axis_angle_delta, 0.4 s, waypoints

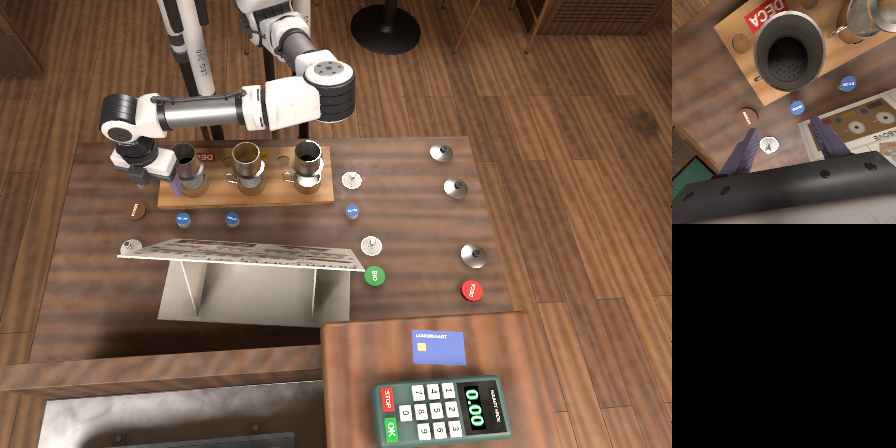R 473 -377 137, 0 0 -100, 65 76 0, 70. Base. Camera 1060 -339 973, -36 28 -89, 49 87 7

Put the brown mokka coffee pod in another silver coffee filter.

position: -4.9 -8.3 -8.9; rotation: -0.08 -0.03 -1.00 6.8
base: 0.0 0.0 0.0
